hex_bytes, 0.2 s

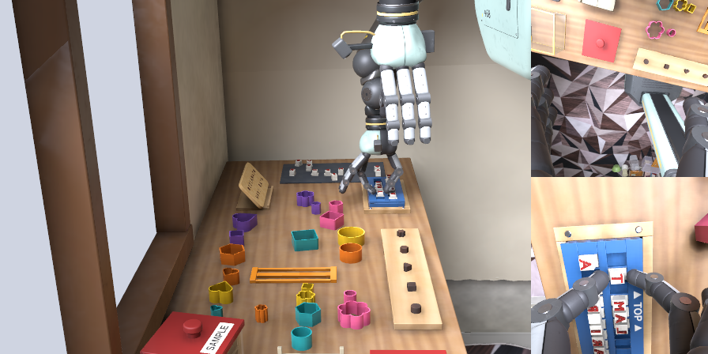R 248 678 1797, -1 98 -18, -100 1 7, 17, tips 0 -20 144, 23 90 138, 0 15 146, -23 91 138. L 183 317 1126, 0 100 0, -8 0 100, 126, tips 0 76 145, 23 -74 147, 0 -74 147, -23 -74 147. Base. Camera 726, -2 33 94, 100 5 0

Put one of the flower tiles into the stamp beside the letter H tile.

7FA7FE7F2800800800D7E80080380C8008627C48008258018008617C4800800800800800800000800800800800800800800800800800800800800800800
